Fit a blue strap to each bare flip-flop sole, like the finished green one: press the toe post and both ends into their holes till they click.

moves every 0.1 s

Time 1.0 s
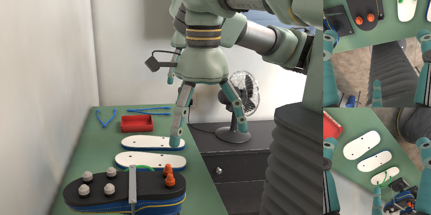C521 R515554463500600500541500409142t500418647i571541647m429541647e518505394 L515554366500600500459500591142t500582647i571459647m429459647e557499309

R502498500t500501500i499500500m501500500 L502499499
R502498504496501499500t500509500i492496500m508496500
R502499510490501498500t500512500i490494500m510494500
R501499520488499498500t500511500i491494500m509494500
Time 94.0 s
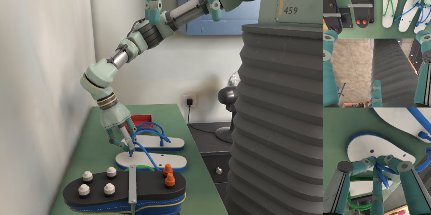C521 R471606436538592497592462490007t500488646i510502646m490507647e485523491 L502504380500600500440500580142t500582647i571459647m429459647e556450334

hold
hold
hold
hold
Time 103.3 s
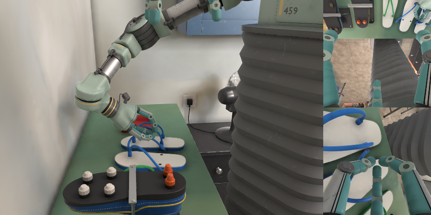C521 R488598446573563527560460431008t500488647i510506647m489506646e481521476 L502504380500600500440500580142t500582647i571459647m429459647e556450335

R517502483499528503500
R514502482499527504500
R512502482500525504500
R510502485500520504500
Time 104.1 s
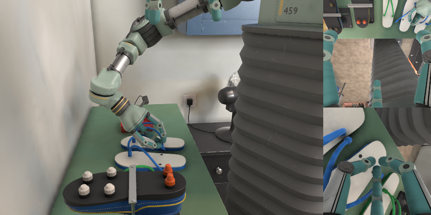C521 R494601436571570496531463412008t500488647i510506647m490506646e484521489 L503504380500600500440500580142t500582647i571459647m429459647e556450334

R505511500502500509500t500496500i504502500m497502500
R502506500501500506500t500495500i505503500m496503500
hold
hold
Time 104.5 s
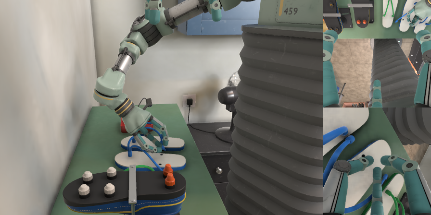C521 R495604436565576496534467412017t500484647i514508646m486508646e484520491 L503504380500600500440500580142t500582647i571459647m429459647e556450335

R502499500
R505501500500503503500
R507502500501506506500
R509504500501508509500
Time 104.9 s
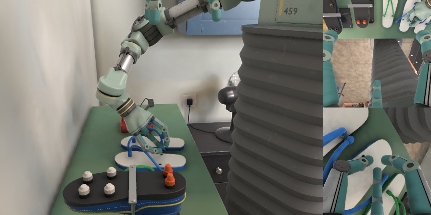C521 R496605436563578495532468411018t500483647i515509647m486509646e484520492 L502504380500600500440500580142t500582647i571459647m429459647e556450335

R510504499502510511500
R511505498501510511500
R510504499501510511500
R508503499
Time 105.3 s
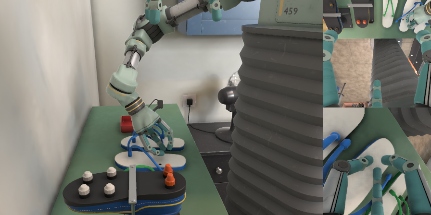C521 R498607436553584490526473407018t500483647i515509647m486509646e485519498 L503504380500600500440500580142t500582647i571459647m429459647e556450335

hold
hold
hold
hold
R500491500t500498500i501501500m498501500
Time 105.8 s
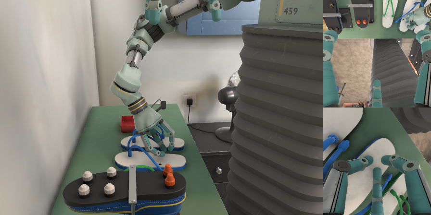C521 R499608436551586489524473407018t500483647i515509647m486509646e486519499 L502504380500600500440500580142t500582647i571459647m429459647e556450335

R498484501
R495474502500495499500
R492469503500489498500
R488467506500481495500
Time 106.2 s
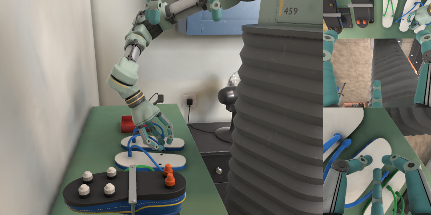C521 R497601437552585492529473408022t500481647i516510647m484510646e485516500 L503504380500600500440500580142t500582647i571459647m429459647e556450335

R485467507500474493500
R482472510500469492500
R480477513501467491500
R478484516502466491500
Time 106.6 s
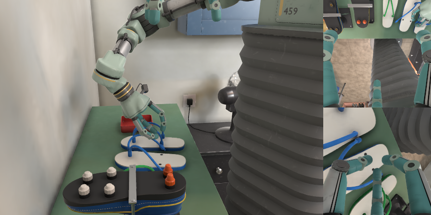C521 R491593440559580509553470421022t500481647i516510647m484510646e482513494 L502504380500600500440500580142t500582647i571459647m429459647e556450335

R477491518503466491500
R478499519503468492500
R479507518503472493500
R484516516503480495500
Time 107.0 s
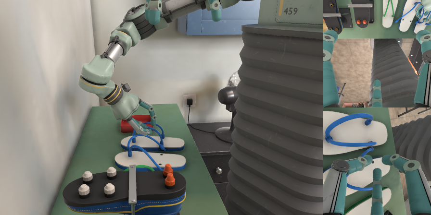C521 R484593446559575531573466441022t500481647i516510647m484510646e479513484 L502504380500600500440500580142t500582647i571459647m429459647e556450335

R487524512t500502500i498499500m502499500
R493526508t500504498i496497498m504498498
R497524505t500503500i497498500m502498500
R499515502t500504500i496498500m503498500
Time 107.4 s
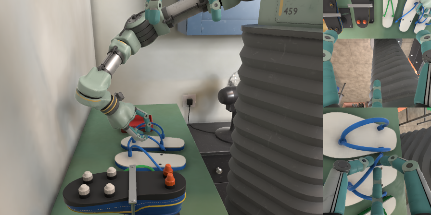C521 R481600449558573536577466446015t500485646i513508646m486508646e480519478 L502504380500600500440500580142t500582647i571459647m429459647e556450335

R501508501t500503501
Rt500501500i499500500m501500500
Rt500504499i495497498m505497498
Rt500501500i500499500m502499500
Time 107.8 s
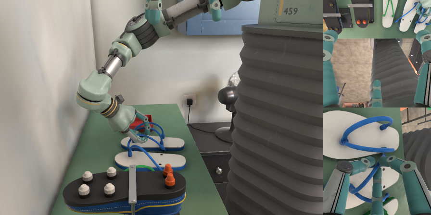C521 R481602449558573536577466446008t500488646i510506646m489506645e481520477 L503504380500600500440500580142t500582647i571459647m429459647e556450335

Rt500502499i497498499m502499499
R502498500t500505498i494496497m505497497
R503499500t500499501i501501501m500500501
R507500500500502500500m499501502
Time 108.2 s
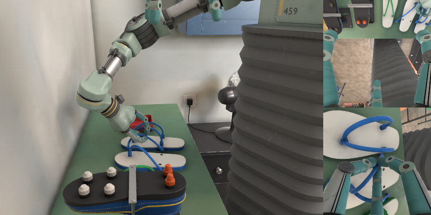C521 R481602449558573536577466446006t500490646i510505646m490506645e481520477 L502504380500600500440500580142t500582647i571459647m429459647e556450335

R510502500500504500500t500497501
R514505500500506500500t500499500
R515507500500508500500
R516509499500509500500
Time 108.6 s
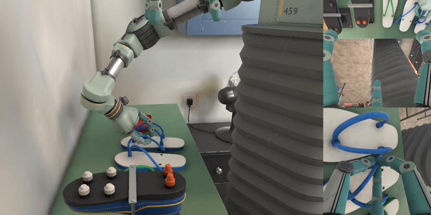C521 R485604449560573532573466441010t500487647i511506647m489507647e482521479 L503504380500600500440500580142t500582647i571459647m429459647e556450335

R515509499500510501500
R515510498500510501500
R513509498500510501500
R510506498
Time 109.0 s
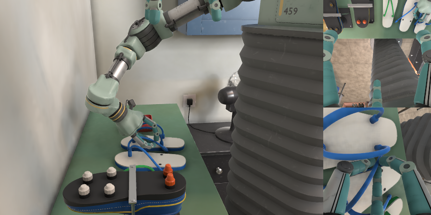C521 R488607448563574526567466434010t500487647i511506647m489507647e483523482 L503504380500600500440500580142t500582647i571459647m429459647e556450335

hold
R504500499500502500500
hold
hold
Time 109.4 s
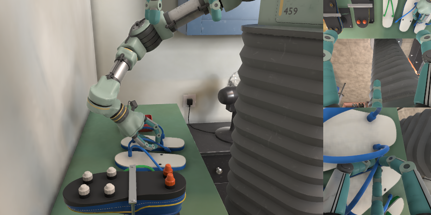C521 R489608448563573524565466432010t500487647i511506647m489507647e483523482 L502504380500600500440500580142t500582647i571459647m429459647e556450335

hold
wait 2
R502499500
hold
hold
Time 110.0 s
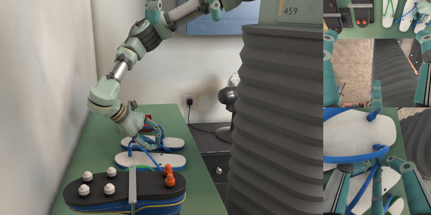C521 R489608448563573524565466432010t500487647i511506647m489507647e483524482 L503504380500600500440500580142t500582647i571459647m429459647e556450335

R502498500t500502499i497498498m504498498
R502497500t500506498i492496496m508495496
R502494499500502498500t500509496i489493494m511493494
R501490498501504496500i489493494m509495495
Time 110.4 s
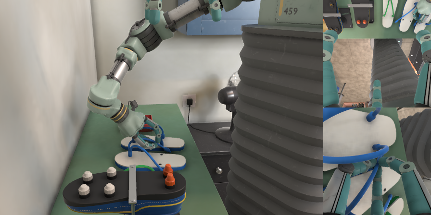C521 R490608448564573524565466432004t500490646i510506646m492505645e483523483 L502504380500600500440500580142t500582647i571459647m429459647e556450335

R501485497502506494500m509495495
R502480496502508492500
R503477494502510492500
R504476493502512493500
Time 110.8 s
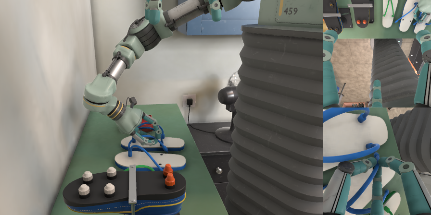C521 R490603447570568520557463427004t500490646i509506646m493505645e483522482 L502504380500600500440500580142t500582647i571459647m429459647e556450335

R506480491501515495500m508495495
R508485489501517497500
R510491487500519499500t500506497
R511495486500519501500
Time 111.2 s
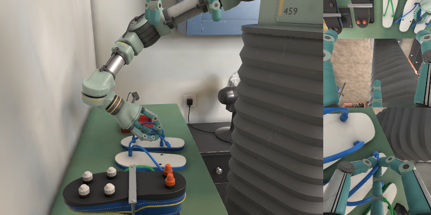C521 R492598444576565509543462418004t500490646i509506646m493504645e482520485 L502504380500600500440500580142t500582647i571459647m429459647e556450335

R510499487500517503500
R509502489500514505500e502497513
R507506491500510506500
R504509494500507507500
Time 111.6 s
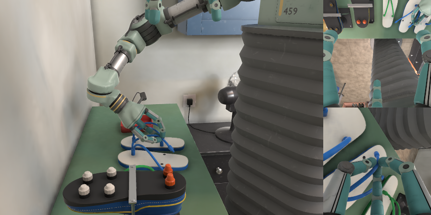C521 R494599440574568497530463412004t500490646i509506646m493504645e483519490 L503504380500600500440500580142t500582647i571459647m429459647e556450335

R501510496500504506500
R498509499500502505500
R496507500500501504500
R495506500500500504500
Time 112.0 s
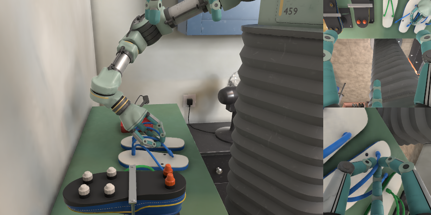C521 R494602439570571495529465411004t500490646i509506646m493504645e484520491 L503504380500600500440500580142t500582647i571459647m429459647e556450334

hold
hold
hold
hold
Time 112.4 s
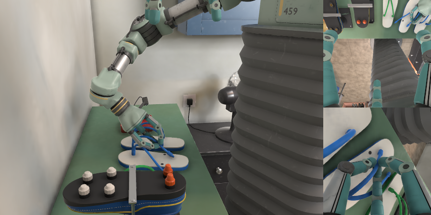C521 R492604439568573495530465411004t500490646i509506646m493504645e484520491 L503504380500600500440500580142t500582647i571459647m429459647e556450335

hold
hold
Rt500505497i492495495m507496496
Rt500500499i497498497m501499498
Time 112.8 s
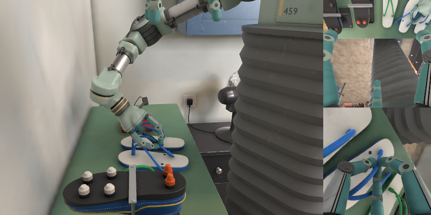C521 R492604439568573495530465411004t500490646i509506646m493504645e484520491 L503504380500600500440500580142t500582647i571459647m429459647e556450335

Rt500495501i503501500m495503501
Rt500494501i505503500m493504501
Rt500494501i505503501m493504502
Ri504502501
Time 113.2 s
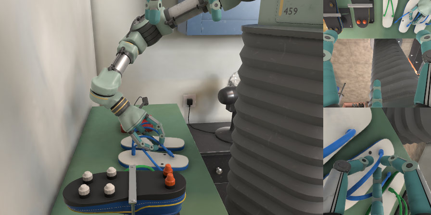C521 R492604439568573495530465411017t500483646i514508646m486508646e484520491 L503504380500600500440500580142t500582647i571459647m429459647e556450335

Rt500499500
hold
R504500499501500502500i500499500
R508503498501501505500i499500500
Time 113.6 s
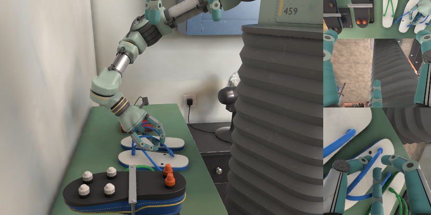C521 R492604439567574495530466411019t500483646i515508647m485509647e484520491 L502504380500600500440500580142t500582647i571459647m429459647e556450335

R512506497501502507500
R514507497501502509500
R515508497501502510500
R516508497501502510500
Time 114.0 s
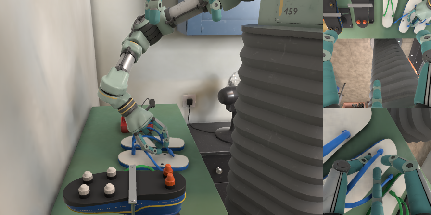C521 R496607438560580494532470410018t500483646i514509647m485509647e484520494 L503504380500600500440500580142t500582647i571459647m429459647e556450335

R514506497501502509500
Ri501500500
R505500498500501503500
R503499499
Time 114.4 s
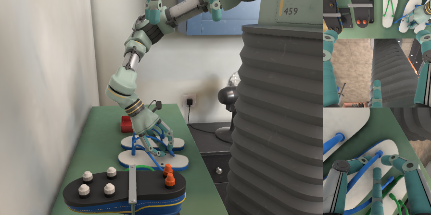C521 R498608437555583494532472409019t500483646i515509647m485509647e485520496 L503504380500600500440500580142t500582647i571459647m429459647e556450335

hold
hold
hold
R501501502499501494500t500497500i502501500m498501500
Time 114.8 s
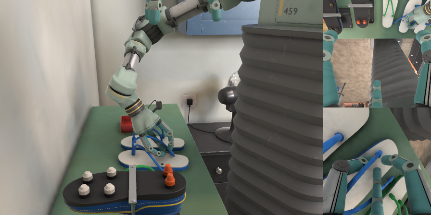C521 R498608437555583494532472409019t500483646i515509647m485509647e485520496 L502504380500600500440500580142t500582647i571459647m429459647e556450335

R502503503498503489500
R505503505498505490500t500498500
R509501506499507496500t500501500i499499500m501499500
R511500505501508503500t500504499i494497498m506496498
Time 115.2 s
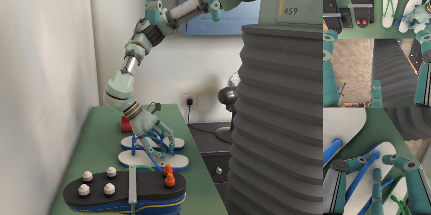C521 R500609438562578490525468408022t500481646i516509647m484509647e486522496 L502504380500600500440500580142t500582647i571459647m429459647e556450335

R512499504502509508500t500502500i499500500m501499500
hold
R506499500501504505500i502501501
hold
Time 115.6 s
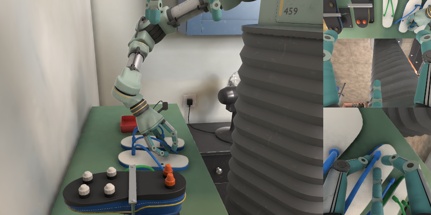C521 R502609439556582487521471406019t500482646i515509647m485508647e487520501 L503504381500600500440500580142t500582647i571459647m429459647e556450335

hold
hold
hold
hold
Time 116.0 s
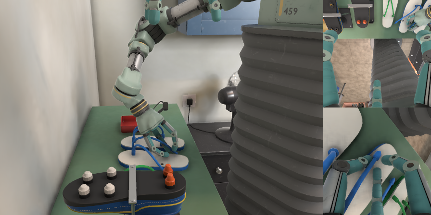C521 R502610439555582487521471406019t500482646i515509647m485509647e487520501 L502504380500600500440500580142t500582647i571459647m429459647e556450335

R501498497499500498500
R500497492499500496500
R500498487498500494500
R499498484498500494500
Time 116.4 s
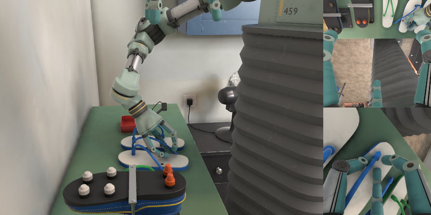C521 R502609437559580486519469407019t500482646i515509647m485509647e487521499 L503504380500600500440500580142t500582647i571459647m429459647e556450335

R499500484498500494500
R498502487499500494500
R497502492499499496500
R495502497500498497500
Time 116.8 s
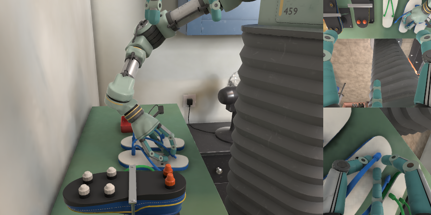C521 R501610433563576485518467407019t500482646i515509647m485509647e486523494 L502504380500600500440500580142t500582647i571459647m429459647e556450335

R493500501500496499500
R492499505500495500500t500498500i502501500m498501500
R496498509500494500500
R501498513500494500500
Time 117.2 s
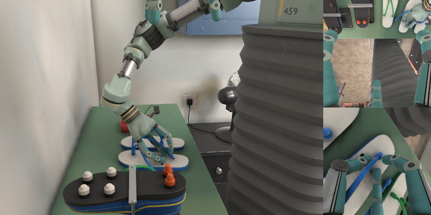C521 R498610434564576488521467408022t500481646i516510647m484509647e486524492 L503504380500600500440500580142t500582647i571459647m429459647e556450335

R506496514500494501500m499501500
R509494513500496502500
R508494509500497502500
R506496505
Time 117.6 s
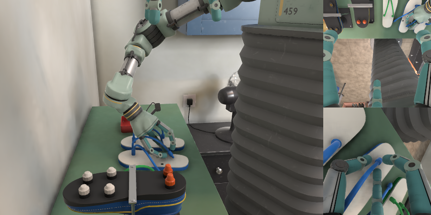C521 R500609438564576491527467409024t500480646i517510647m483510647e486522495 L502504380500600500440500580142t500582647i571459647m429459647e556450335

hold
hold
hold
hold
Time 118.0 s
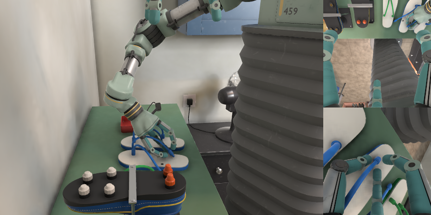C521 R500609438564577492527467410024t500480646i517510647m483510647e486522496 L502504380500600500440500580142t500582647i571459647m429459647e556450335

hold
hold
hold
R504500501502507508500
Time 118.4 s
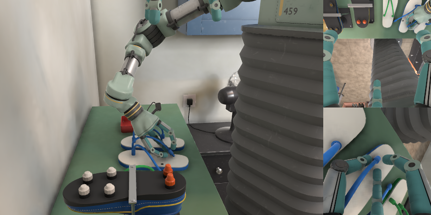C521 R501609438564577492527467410024t500480646i517510647m483510647e486522496 L503504380500600500440500580142t500582647i571459647m429459647e556450335

R506501502504514516500i499499500m501499500
R509501503505520519500t500504499i494497498m505497498
R510499502504523517500t500501500i499499500m501500500
R508499502502523509500t500503499i496498498m504498498e506489522
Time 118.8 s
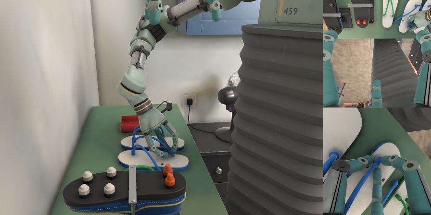C521 R502610439547587485514476404018t500483646i514508646m485509646e488519503 L503504380500600500440500580142t500582647i571459647m429459647e556450335

R506499501500522503500t500499501i501501501m499501501
R503500501499517499500
Ri502501501
R501499500m499500500
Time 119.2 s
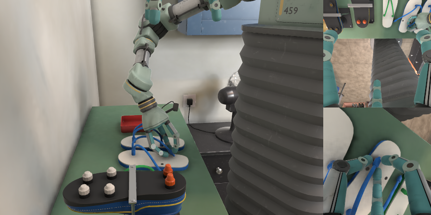C521 R503611439543587477498475403020t500482647i515509647m485509647e489517508 L502504380500600500440500580142t500582647i571459647m429459647e556450334

hold
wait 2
R502498501499501499500
R503498502499502498500t500505500i496498500m503498500
Rt500506500i496497500m504498500
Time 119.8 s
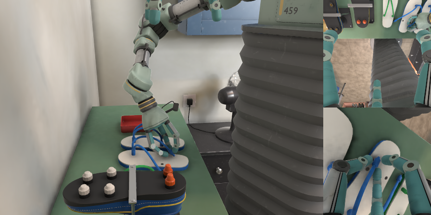C521 R503610439544586475496474403019t500483647i515509647m485509646e490517509 L503504380500600500440500580142t500582647i571459647m429459647e556450334

Rt500506500i496497500
Rt500506500i495497500m504498500
Rt500501500i495497500m500499500
Rt500505497i494497497m505497497
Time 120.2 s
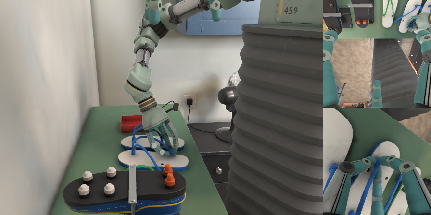C521 R503610440544586475495474404011t500488648i511507648m487508647e490517509 L502504380500600500440500580142t500582647i571459647m429459647e556450334

Rt500512493i486492490m515491491
Rt500515492i483490488m518490489
hold
hold
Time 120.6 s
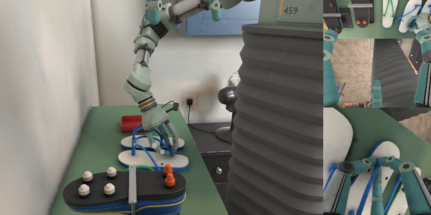C521 R503610440544586475495474404008t500489646i510506646m489507646e490517509 L503504380500600500440500580142t500582647i571459647m429459647e556450334

R500496499502498503500m517490489
R500494499504496507500t500514492i483490488
R499491499507493514500m518489488
R499491499510490520500t500515492i482490488
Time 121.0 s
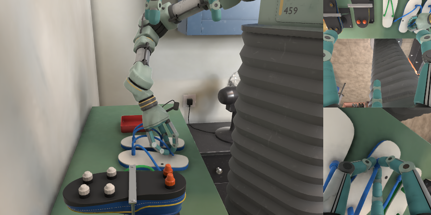C521 R503609440541589479499477403008t500489646i510506646m489507646e489516509 L502504380500600500440500580142t500582647i571459647m429459647e556450334

R499489499512486527500
R498489498513484532500t500515491i481489487m519488487
R498489498513483535500
R497491497511484536500t500516491i481489486
